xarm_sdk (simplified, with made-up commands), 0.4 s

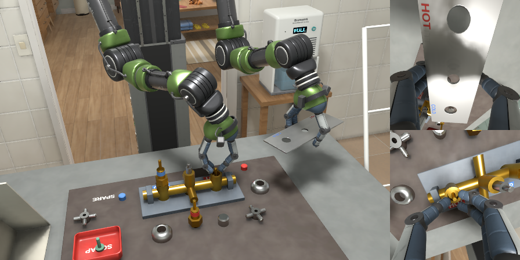R 569 75 94, 6 -15 -99, -20 -97 13, 12, tips 0 -16 145, 12 14 147, -12 11 146. L 577 329 153, -1 0 -100, 92 40 -1, 56, tips 0 38 145, 12 -35 146, -12 -35 146. Base. Camera 1346 -131 693, -84 17 -51, 22 98 -4
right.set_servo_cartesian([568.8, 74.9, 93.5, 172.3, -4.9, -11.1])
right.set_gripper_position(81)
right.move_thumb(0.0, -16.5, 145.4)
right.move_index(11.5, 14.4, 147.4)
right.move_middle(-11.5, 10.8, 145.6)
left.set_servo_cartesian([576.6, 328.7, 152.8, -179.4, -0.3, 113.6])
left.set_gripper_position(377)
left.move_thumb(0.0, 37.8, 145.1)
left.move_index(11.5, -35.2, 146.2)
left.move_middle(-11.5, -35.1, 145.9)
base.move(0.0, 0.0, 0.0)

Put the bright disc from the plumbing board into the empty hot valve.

right.set_servo_cartesian([568.8, 75.2, 96.8, 172.3, -5.0, -11.1])
right.set_gripper_position(195)
right.move_thumb(0.0, -26.9, 145.4)
right.move_index(11.5, 26.0, 146.4)
right.move_middle(-11.5, 25.3, 146.2)
left.set_servo_cartesian([576.4, 328.6, 153.5, -179.4, -0.3, 113.6])
left.set_gripper_position(276)
left.move_thumb(0.0, 30.2, 144.0)
left.move_index(11.5, -30.6, 145.4)
left.move_middle(-11.5, -31.0, 145.6)
